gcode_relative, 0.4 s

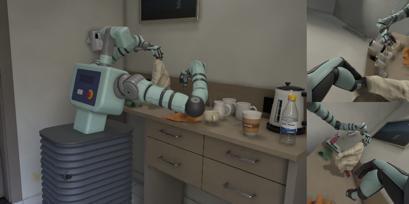R 475 -212 1032, 23 44 -87, 41 77 50, 41, tips 13 13 105, 18 66 105, 3 66 105. L 574 71 1161, 34 -37 -86, -27 84 -47, 0, tips 12 -29 105, 15 -39 104, 4 -39 106. Base. Camera -782 -1291 1259, 68 71 -20, 73 -69 2

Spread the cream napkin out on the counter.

T1 G91 G1 X0.0 Y0.0 Z0.0 A0.0 B0.0 C0.0 S40.7
